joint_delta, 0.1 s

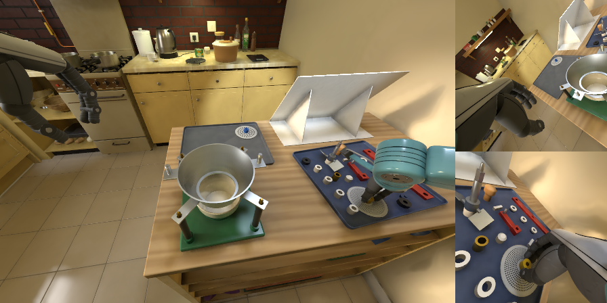R joints 122 67 -127 124 58 -94 129, 449 -402 887, 0 0 -100, 34 -94 0, 21, tips 15 29 124, 24 65 125, 7 65 125. L joints 133 67 -71 130 100 -98 59, 383 244 1164, 0 -1 -100, -99 14 0, 35, tips 15 -22 124, 24 -72 125, 6 -72 125. Torso joints 239. Base. Camera 180 3 1299, 74 2 -67, 3 -100 0

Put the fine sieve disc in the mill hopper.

R480498507496489505505492t500504500i500495500m500495500 L496501498502497503500500t500500500i500500500m500500500 T501 B500500500
